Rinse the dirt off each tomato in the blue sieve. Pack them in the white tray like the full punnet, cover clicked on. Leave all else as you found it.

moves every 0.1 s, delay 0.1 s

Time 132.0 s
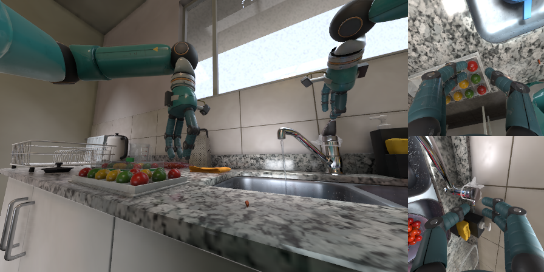C491 R600465353540557572528418549021t500480645i512519647m488519647e611444246 L490497328500600500563500422031t500525646i512477646m488476647e416445325 E529491

L551507496501484499500e549490511
L550511496501484500500
L548517496500484500500
L545522496500485499500
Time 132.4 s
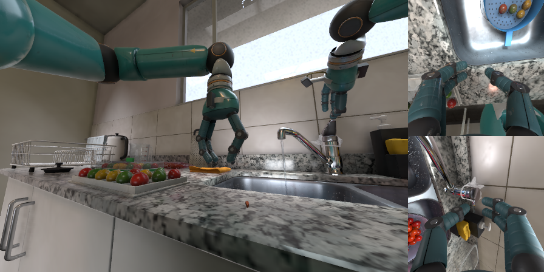C491 R600465353540557572528418549021t500480645i512519647m488519647e611444246 L512499326499600500579501439031t500525646i512477646m488476647e438441331 E529491

L543527497500485499500
L541529496500485499500e543508501
L541532496500485499500
L541531497501485499500
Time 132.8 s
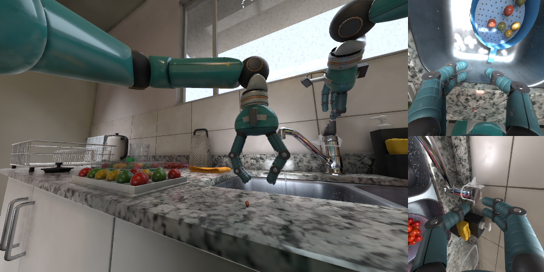C491 R600465353540557572528418549021t500480645i512519647m488519647e611444246 L530510325499600500591500458031t500525646i512477646m488476647e457445333 E529491

L540532497501485500500
L539531497500485500500
L539531497500486499500
L536529497501487499500
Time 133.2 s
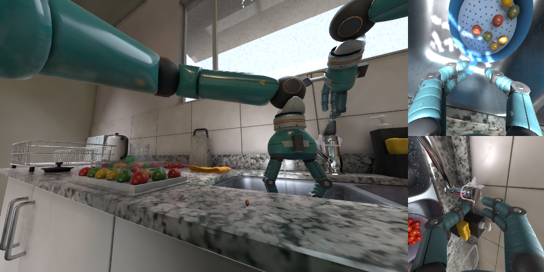C491 R600465353540557572528418549021t500480645i512519647m488519647e611444246 L548524323499600500598501480031t500525646i512477646m488476647e476451331 E529491

L529523497501489499500
L520515498500492499500
L510508500
L503503500
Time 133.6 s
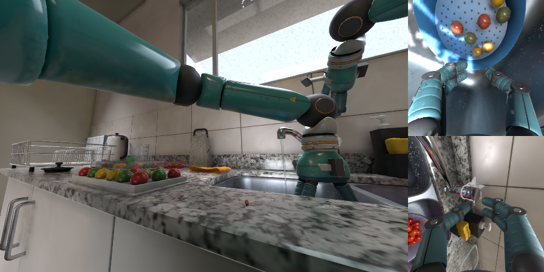C491 R600465353540557572528418549021t500480645i512519647m488519647e611444246 L561534322500600500600500496031t500525646i512477646m488476647e489458327 E529491

hold
hold
hold
hold
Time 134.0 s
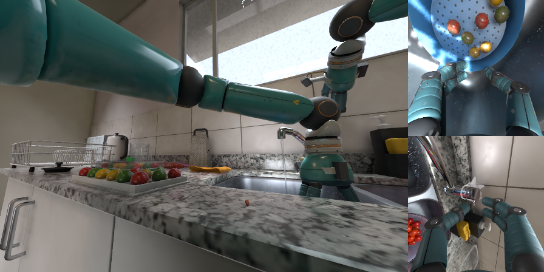C491 R600465353540557572528418549021t500480645i512519647m488519647e611444246 L562534322500600500600500497031t500525646i512477646m488476647e489459327 E529491

L499502503500502498500
L498505507500504495500
L497509511500506491500e483503510
L497511512499508489500
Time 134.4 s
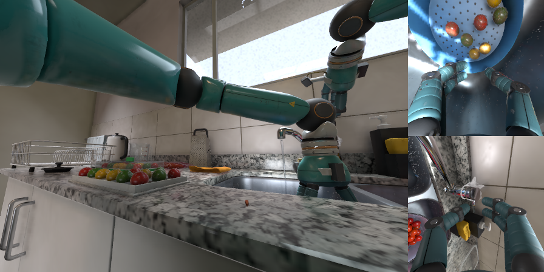C491 R600465353540557572528418549021t500480645i512519647m488519647e611444246 L561535324504600500600496494031t500525646i512477646m488476647e487460329 E529491

L497515511499507491500
L498518507499505494500
L499518503
L500516501
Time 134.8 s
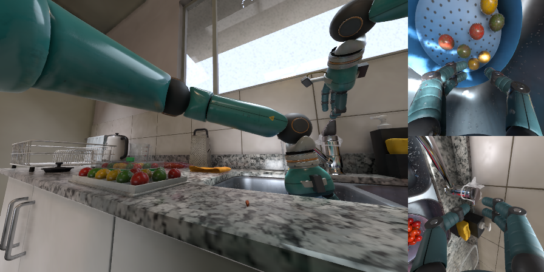C491 R600465353540557572528418549021t500480645i512519647m488519647e612444245 L561542328516599498597483484031t500525646i512477646m488476647e480464333 E529491

L501514500
L500513500t500495499i500503500m500506499
L499509500t500494499i500504500
L500505500t500494500m500506500
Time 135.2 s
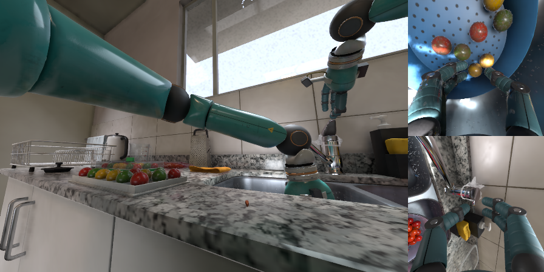C491 R600465353540557572528418549021t500480645i512519647m488519647e611444246 L561548328517599498597483484030t500524646i512477646m488477647e480467333 E529491

L500502500i500504500
Lt500499499i500501500m500502499
Lt500496498i500502499m500505498
Lt500495498i500502499
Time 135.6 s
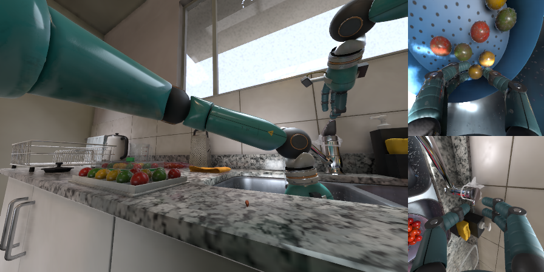C491 R600465353540557572528418549021t500480645i512519647m488519647e611444246 L561549328517599498597483484022t500520646i512481646m488480647e480468333 E529491

Lt500493498i500503499m500506498
hold
hold
L500489500502499498500t500495499
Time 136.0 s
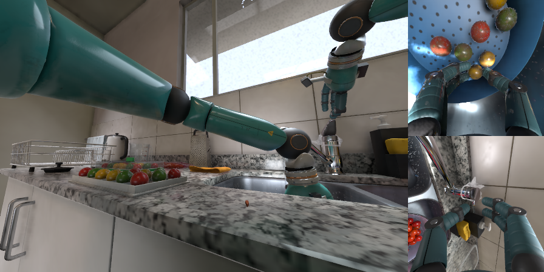C491 R600465353540557572528418549021t500480645i512519647m488519647e611444246 L561549328517599498597483484020t500519645i512483645m488481646e480468333 E529491

L500477502505499496500
L501469513507498493500
L501471525509498492500
L501479538510498491500e483487503
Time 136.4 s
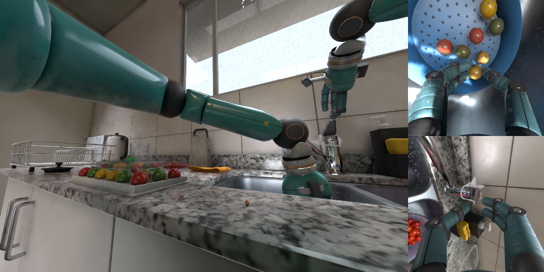C491 R600465353540557572528418549021t500480645i512519647m488519647e611444245 L561540332524597506596477485020t500519645i512483645m488481646e475461334 E529491

L502487546509498492500e486494503
L502492548508498492500
L502495546508498493500
L501495537507498494500
